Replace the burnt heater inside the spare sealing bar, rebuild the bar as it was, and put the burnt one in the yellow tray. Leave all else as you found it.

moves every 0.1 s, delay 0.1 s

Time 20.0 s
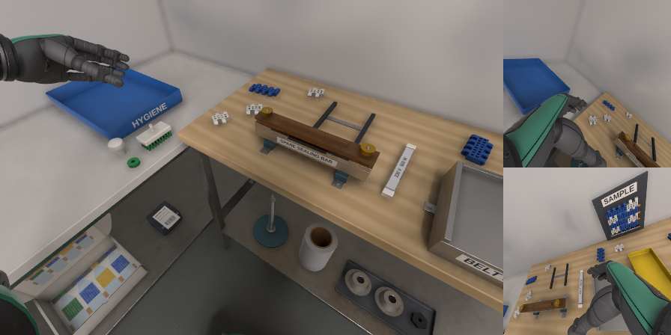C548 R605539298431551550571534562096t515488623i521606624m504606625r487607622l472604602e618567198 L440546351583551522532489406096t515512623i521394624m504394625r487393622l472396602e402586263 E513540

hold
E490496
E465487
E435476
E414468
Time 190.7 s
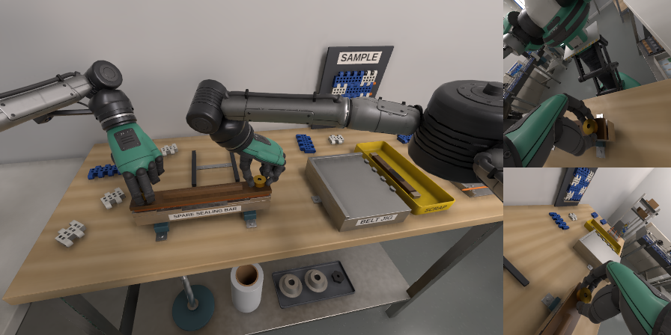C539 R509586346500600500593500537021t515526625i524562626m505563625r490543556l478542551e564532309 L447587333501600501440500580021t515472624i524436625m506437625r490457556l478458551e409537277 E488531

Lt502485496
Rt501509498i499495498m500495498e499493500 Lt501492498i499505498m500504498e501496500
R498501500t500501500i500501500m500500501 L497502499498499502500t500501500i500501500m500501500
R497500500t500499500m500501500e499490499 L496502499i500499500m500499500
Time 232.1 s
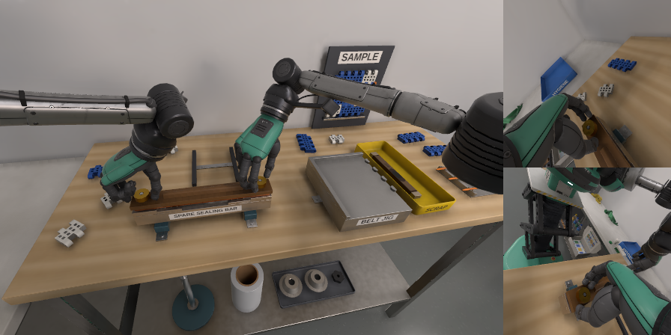C539 R509586346500600500444500417039t515520624i523574626m506573625r490540566l479539560e576535306 L447588332500600500600500509039t515480624i524427625m507427625r490460566l479460559e413518276 E488531

L501498500500489500500
hold
R500499500501500499500
R500499500
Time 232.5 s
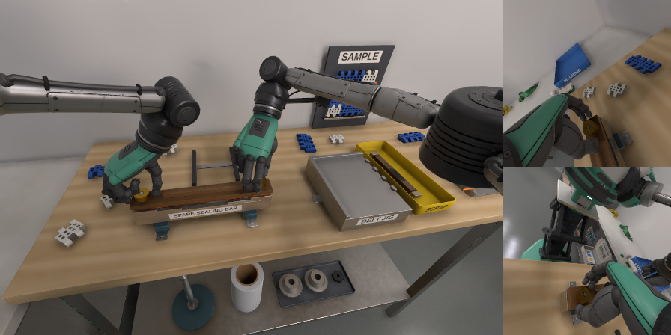C540 R509586346500600499458500409039t515520624i523574626m506573625r490540566l479539560e569534308 L447587332500600500596500527039t514480624i524427625m507427625r490460566l479460559e418516278 E488531

Ri500499500 Li500501500m500501500
Rt500504501i500495500m500496501 Lt501495500i500505500m500505500
L499500499m500505500
Rt500504500i500494500m500495500 Li500505500m500505500
Rt500505500i500494500m500494500 Lt500496500i500505500m500506500
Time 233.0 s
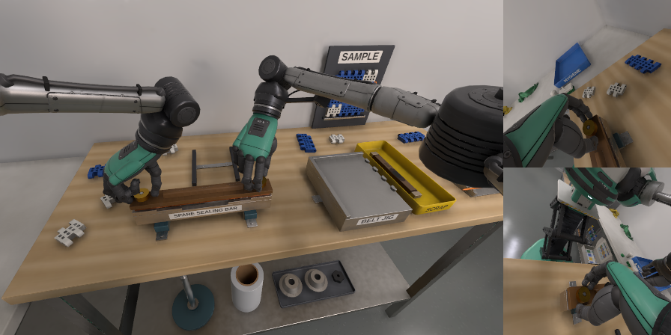C540 R509586346501600500458500409033t515522625i523570626m506570626r490540566l479539560e569534308 L447587332500600500596500527032t515477624i524430625m507431626r490460566l479460559e418516278 E488531

Rt500506500i500494500m500494500 Lt500501500i500505500m500505500
Ri500494500m500495500 Lt500501500i500505500m500506500
Rt500500499i500499500m500494500 Li500505500m500506500
Rt500506499i500496499m500497499 Lm500501500
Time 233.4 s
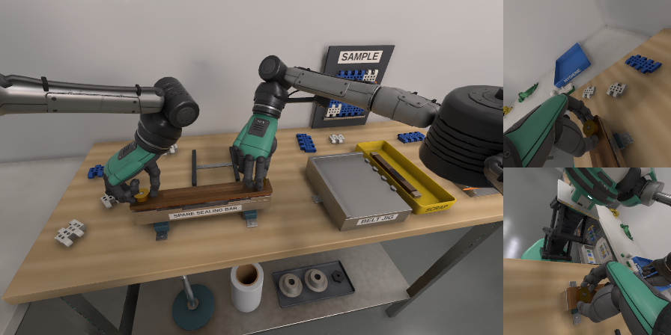C539 R509586346501600500458500409024t515526625i524565626m506565626r490540566l479539560e569534308 L447587332500600500596500527026t515477624i524436626m507436626r490460566l479460559e418516278 E488531

Rt501513497i499493498m500495498r500500498l500501498 Lt500494499i500502499m499502498
Rt502519495i499490497m500493496r500500497l501500497 Lt501488498i499504498m499504497r500500497l500500498
R501500500500512500500t501513496i499493497m500495497l501500497 L501500500500511500500t501486497i499505498m499506497
R500500500500531500500r500500497l501501497e530497493 L501499500500528500500i499506498r500500497l501500497e488490492
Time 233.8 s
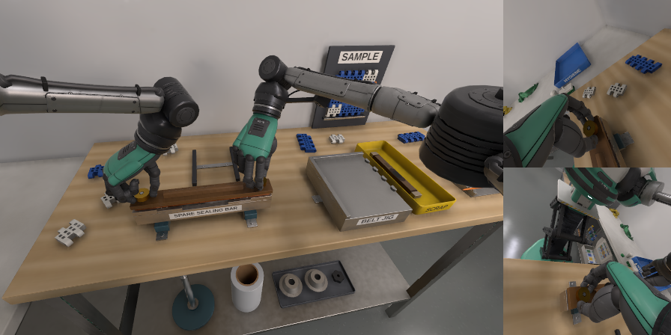C540 R509586346501600500458500409021t515528625i524565626m506563626r490540565l479540558e569534308 L447587332500600500596500527023t515476624i524437625m506438625r490460565l479460559e418516278 E488531

R501500500500545500500t502513497i498492498r500500497l501500498 L500499500500540500500i499507498m500506498r500500497
R501500499500549500500t502515496m500494498l500500498 L500499499500544500500r500500497l501500498
R501499499500549500500t503516496i498490498m500493498r500500497l500500498e545495480 L500499499500544501500t500487497i499508498m500507498r500500497l500500498e475490479
R501500500500549500500t504517495m500492497l500500498 L500499499500544501500t500486496i499509497m500507497r500500497l500500498
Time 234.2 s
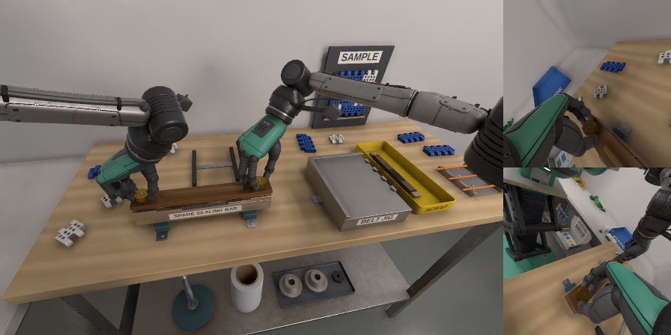C539 R509586346501600500422501438021t514528624i524565625m506564625r491540561l479540555e584533304 L446587332500600500599500485022t516474624i524437625m506438625r490460562l479460556e411513273 E488531

R501500499500549500500r500500497l500501498e535489479 L500499499500544500500t499484496i499510497m500508497l500500498
R501500499501550500500r499501498l500501498 L500500499500544500500r500499497l500499498e469500472
R501500499501547500500 L499499498500542500500l500499498
R501500499501544500500 L499499498500539500500l500499498
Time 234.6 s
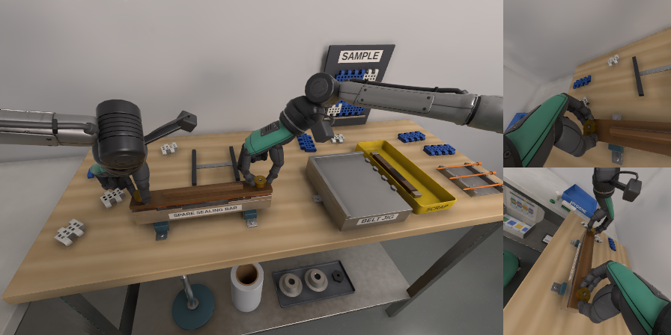C540 R509585346501600499401502513021t514528624i524564626m506563625r491540558l479540553e598528295 L447587332500600500564500423021t516474624i524437625m506438625r490460558l479460553e399511262 E488531

R500500498500541500500t504517495r500501499l500501499 L499500498500537500500e477508475
R500500498500537500500 L499500498500534500500i498511496r499499499l500499499
R500500499500532500500 L499500498500530499500
R501500499501527500500t506517496i498490497r500501499 L499500498500526499500e489505485
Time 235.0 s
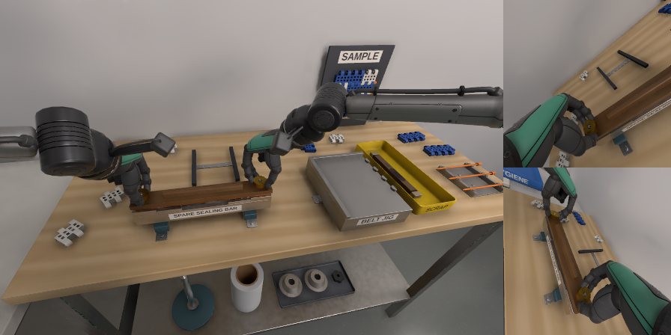C540 R509586346500600499425501566021t513528624i524564626m506564625r490541557l478542551e601521292 L447587332499600500515500401021t516473624i525436626m506438625r490459557l478459551e390514252 E488531

R501500499501521499500 L499499498500520500500i498512496r500498499
R500500499500512499500 L499499498500511500500
Rt508517495r500501499
Lt497487496
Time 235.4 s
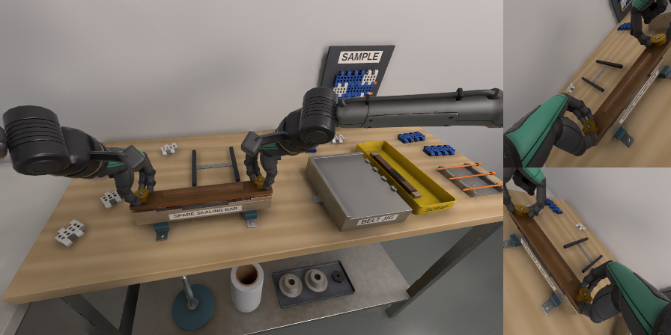C540 R509586346499600499447500585021t512528624i524564626m507564625r490542556l478542551e599520292 L447587332499600501485501401021t517472624i525435625m506438626r490457556l478458551e386515248 E488531

hold
R501500499500502500500t510518495 L499500498499501499500
R501500500500509500500e495495502 L499500499499508500500
R500500500500515500500 L499500499499513500500
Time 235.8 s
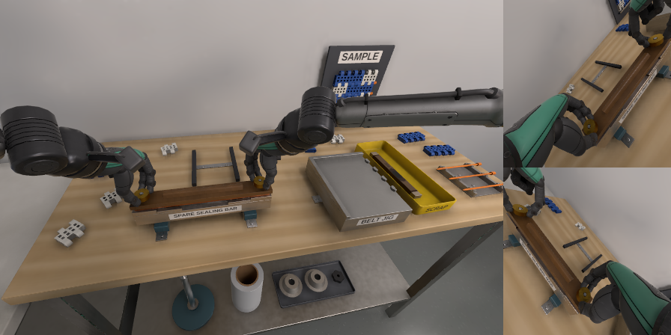C540 R509586346500600499448500586021t512528624i524564626m507564625r490543556l478542551e599520293 L447587332500600501484501401021t516472624i525436625m506438626r490457556l478458551e386515248 E488531

R500500500500517500500 L499500499499516500500
R500500500500515500500 L499499499500514500500
R500500500500509499500t511518495 L499499499500508500500
hold
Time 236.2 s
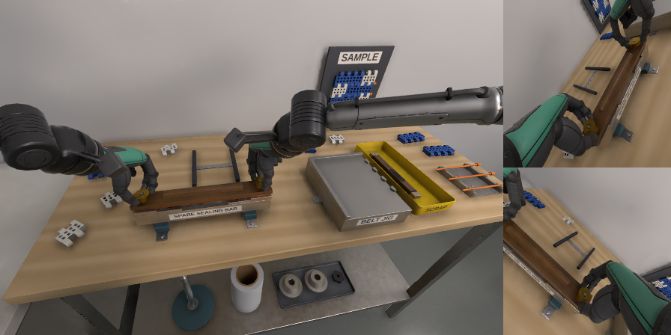C539 R509586346499600499467500594021t512527624i524563626m507564625r490543556l478542551e596518294 L447588333499600501464500407021t516473624i525436625m506438626r490457556l478458551e385517247 E488531

L499499499499500499500
R501500500500501500500
hold
R500500500500503500500 L499500499499502500500
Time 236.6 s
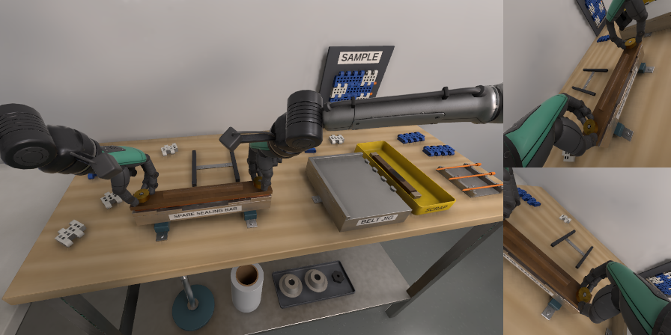C539 R509586346499600499469501595022t513527624i524563626m507564625r490543556l478542551e596518295 L447588333500600501462501408021t516473624i525436625m506438626r490457556l478458551e385517247 E488531

R500500500500509500500 L499500499499508500500
R500500500500515500500 L499499499499513500500
R500500500500517500500 L499500499499516500500
R501500500501516499500e489493505 L499500498500514500500
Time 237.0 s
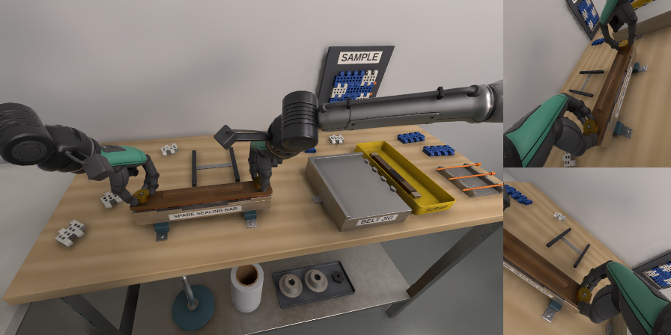C539 R509586346499600499480501598022t514527624i524563626m507564625r490543556l478542551e594518296 L447588333499600501452500412021t516473624i525436625m506438625r490457556l478458551e384518247 E488531

L499499498500508500500t496487496i497513496
R502499499500504499500 L499500498499503500500
hold
hold
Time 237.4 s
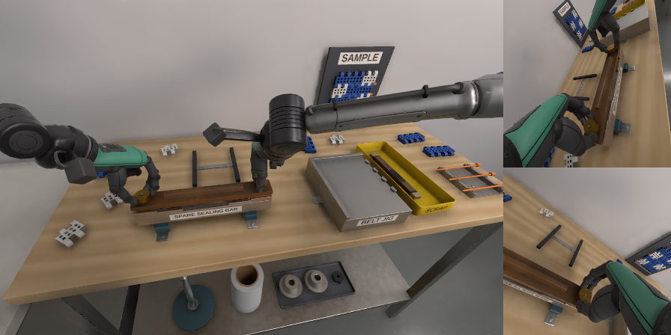C539 R509586346499600500493500600021t517528625i524562625m507565625r490543556l478542551e591516297 L447588333500600501441501420021t517472624i523435626m506438625r490457556l478458551e384520247 E488531

R502499500500501500500 L500500498499506500500
L500500498499513500500
L499500498499517500500t494487496i499514496m500507497
L499500498499516500500
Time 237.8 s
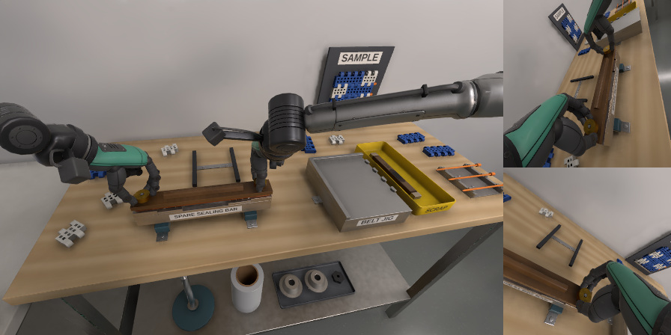C539 R509586346499600500494500600021t517528625i524562625m507565625r490543556l478542551e591516297 L447588333499600501436500423021t517472624i523435626m506438625r490457556l478458551e384522247 E488531

Rt505518494i499493497m499490496 L500500498499510500500
hold
hold
hold
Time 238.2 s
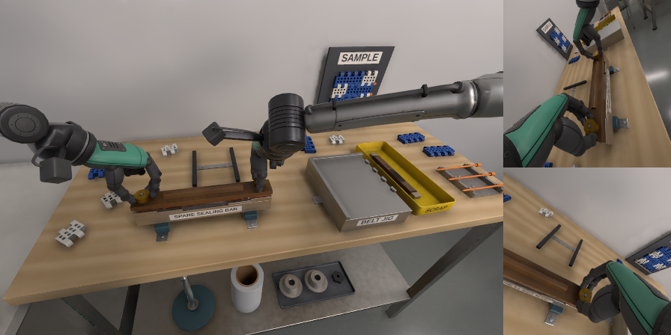C539 R509586346499600500494500600021t517528624i525562625m507564625r490543556l478542551e591516297 L447588333500600501423501436021t516472624i524435626m506439625r490457556l478458551e384524248 E488531

L500500497499507500500e501499502
L500500497498514500500
L500500497498517500500
L500500497499516500500
R502499499t504518495i498494499 L500500497499511500500
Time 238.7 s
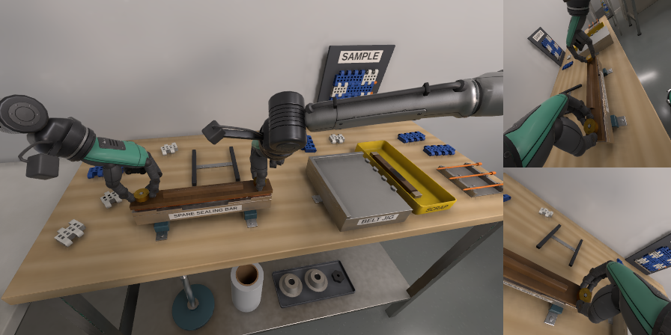C540 R509586346499600499494500600021t517527624i525562625m507564625r490543556l478542551e591516297 L447587333500600501414500449021t516472624i524435626m506439625r490457556l478458551e385525250 E488531

hold
Lt493487496i497515495
L500500497
Rt504521493i498492497m499489496
Rt504523493m499488496
R502499500500501500500t504524492i498491497m499488495
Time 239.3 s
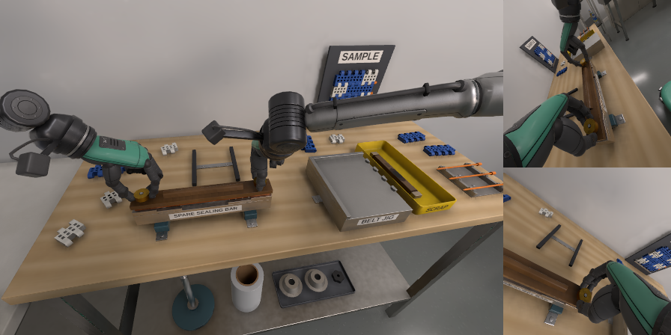C540 R509586346499600500494500600021t517528624i524562625m507564625r490543556l478542551e591516297 L447587333500600501410500457021t516472624i524435626m505439625r490457556l478458551e385526251 E488531

R502499500500507500500
R502499500500514500500
R502499500500517499500
R503499499500517499500
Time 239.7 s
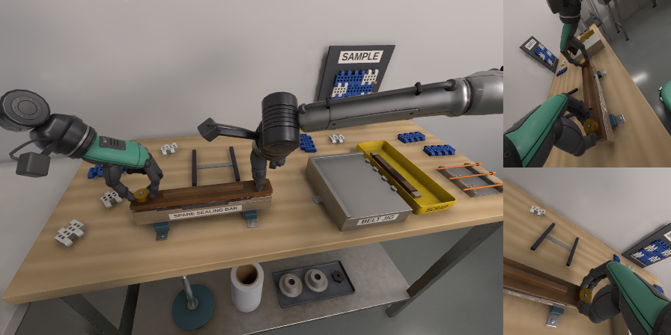C540 R508586346499600500506500600020t514528624i524561625m506565625r490543556l478542551e589516298 L447587333500600501410500457021t516472624i524434626m505439625r490457556l478458551e385526251 E488531

R503499499500511500500
R503499500500505500500t509523492m499487495
hold
hold
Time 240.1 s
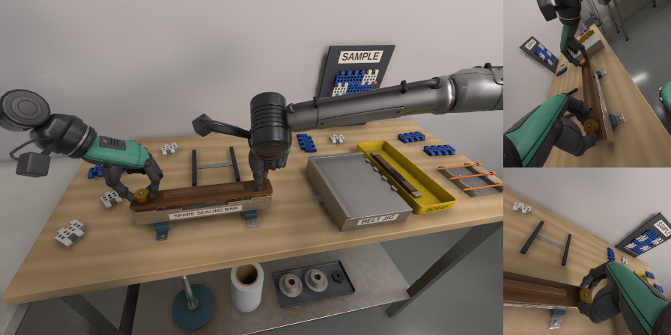C540 R508586346499600500517500598020t513528624i525561625m505565625r490543556l478542551e585515300 L447587333500600501410500457021t516472624i524434626m505439625r490457556l478458551e386526251 E488531

R501499499500500500500 L501499499500500500500
hold
Rt511523492
hold
R500499499500500500500 L500499499500500500500
hold
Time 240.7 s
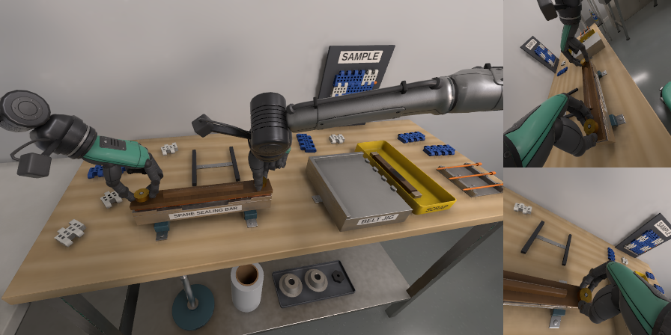C540 R508586346498600500517500599020t513529624i525561625m505565625r490543556l478542551e585515300 L447587333500600502410501456021t516473624i524435626m505439625r490457556l478458551e385526251 E488531

hold
hold
R502499500t508516495i498493497m500490496 L500500498499501500500t495490497i499511497m501504498
R503499500499502499500t502505499i499498499m500497499 L499500497498501500500t498497499i500503499m500501499
Rt500499500i500501500m500501500 Lt500501500i500499500m500499500
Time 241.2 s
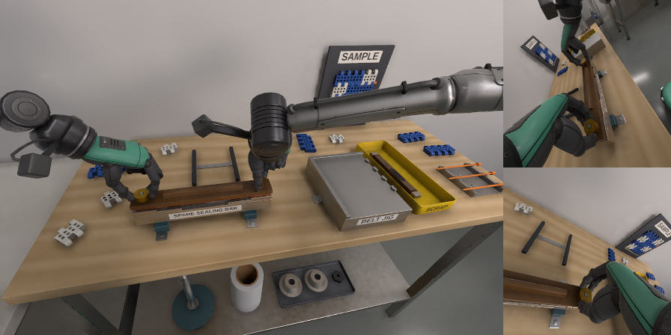C540 R508586346498600500516500599020t513529624i525561625m505565626r490543556l478542551e586516300 L447587333500600502410500456021t516473624i524435626m505439625r490457556l478458551e385526251 E488531

R502497500t500499500i500502500m500502500 L499498497t500502500i499499500m500499500
R502489499t501499500i500502500m500503500 L500490497t500503500i499500500m500499500
R502478499501500500500t501499500i499502500m500503500 L501480497t500503500i499500499m500498499
R505468499503497501500t501495500i499507500m500506500r500499502l500499501 L499470497501497499500t500507500i499495499m500493499r500501502l500501501
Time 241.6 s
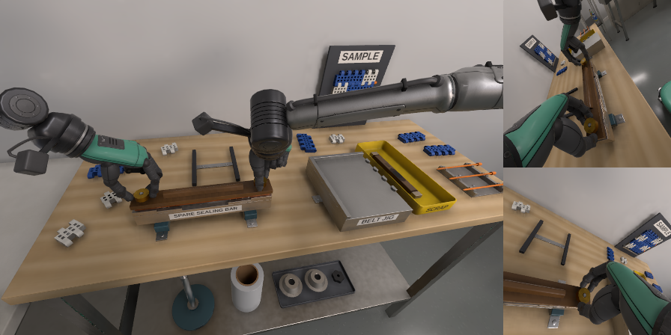C540 R509584346499600499518501598025t513526624i526565625m505567626r490543556l478542551e586515299 L446586332500600500410500456026t516474624i524431626m505435626r490457556l478458551e385526251 E488531

R510466499505493501500t501490500i499513500m500510500r500499504l501498503 L495468497502493498500t500511500i500489499m501485499r500502504l501502503
R514473500507488501500t501485500i499517500m501514500r500498508l501498505e527495482 L491477496504488498500t500516500i500485500m501482500r500504505l501502506
R517481501509485501500t501488500i499514500m501512500r500499506 L490486496504485498500t499511500m501487500r500502506l500500504e490494476
R519485501510484501500 L490491496505483497500r500500504l500500502e491495477
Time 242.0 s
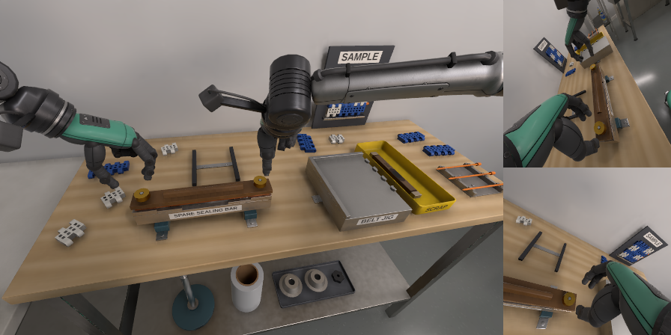C539 R513572346498600506508494600045t514517624i524576625m505577626r490541560l479540554e593512294 L445575332501600503415503448048t516485624i524422625m506422625r490459559l479460554e383523246 E488531

R520485501510483501500r500500502l500500502 L490491497505483496500i500498500r500499503l500500502
R519486501509483501500r500500502 L490492496505483496500r500500502
R519486500509484501500l500500502 L489492496504483497500r500500502
R518486501510485502500r500500502l500500502 L490492495504483497500r500500502l500500502
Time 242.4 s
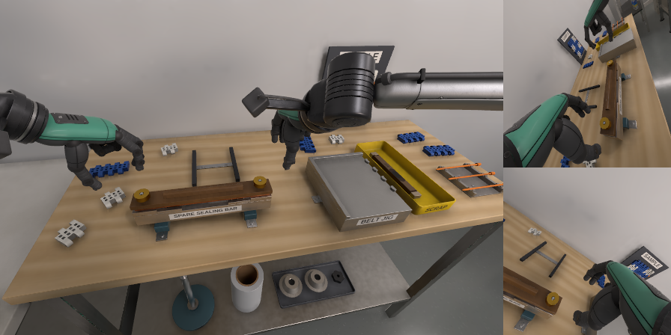C539 R520566347494598519484480597060t515510624i524584625m506584626r490540564l479539557e608517284 L440571331505599511431511429060t515491624i523416625m506416625r490459564l478460557e379522236 E488531

R517487501509486502500 L490492495505483497500
R514490501506489501500 L490491496505483497500
R510493500504492501500 L490491496505483497500l501501501
R505496500 L490492496504483497500
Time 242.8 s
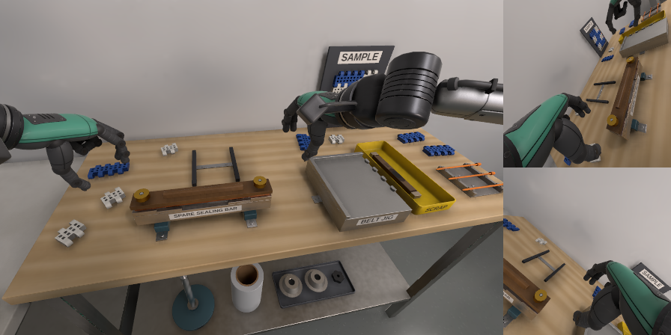C539 R527560348487595529466468589060t515509624i524585625m506584626r490540566l479539559e618524273 L436568329505598519451519415060t515491624i524416625m506416625r490459566l478460559e377524228 E488531

R501498500501499500500 L490492496504483497500
L490492496505483497500
L490492496505483497500
R500500500 L491492497504484497500
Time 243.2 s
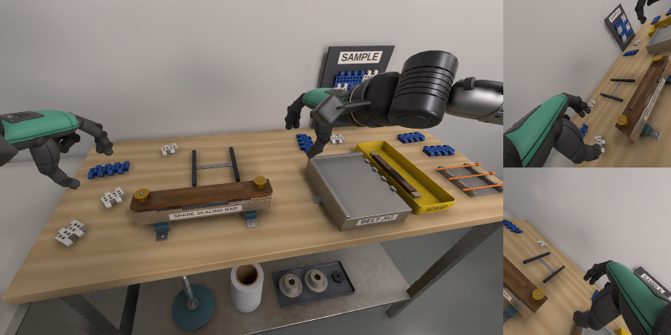C539 R528559348486594531463466586060t515509624i524585625m506584626r490540566l479539559e620525271 L431565328503596527475527407060t515491624i523416625m506416625r490460566l479461560e375526222 E488531

L492492497504486497500
L493494498503489498500
L495496498502492499500
R500500500 L497498499501495499500
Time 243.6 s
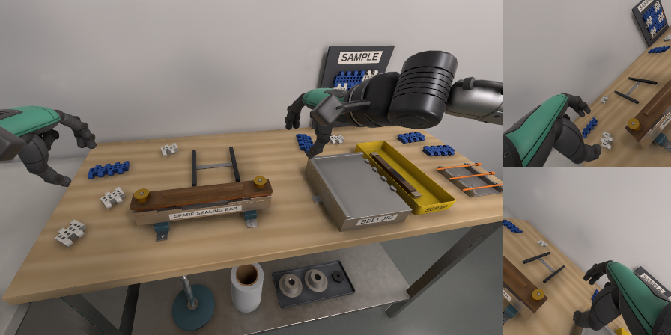C539 R528559348486594531463466587060t515509624i524585625m506584626r490540566l479539559e619525271 L428561327501594533495533406060t515491624i524416625m506416625r490460566l479461560e375528219 E488531

hold
L500500500500500500500
hold
hold
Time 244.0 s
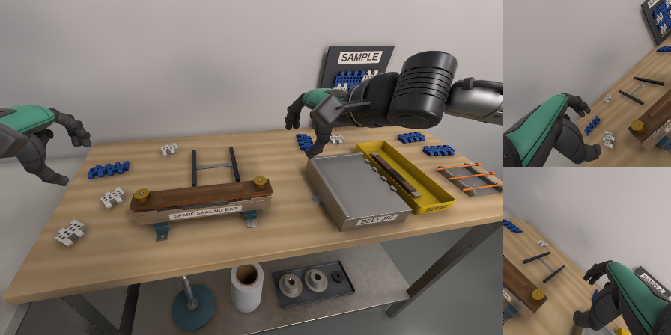C539 R528559348486594531463466587060t515509624i524585625m506584626r490540566l479539559e619525271 L427561327500594534500534406060t515491624i524416625m506416625r490460566l479461560e375528219 E488531

hold
hold
hold
hold
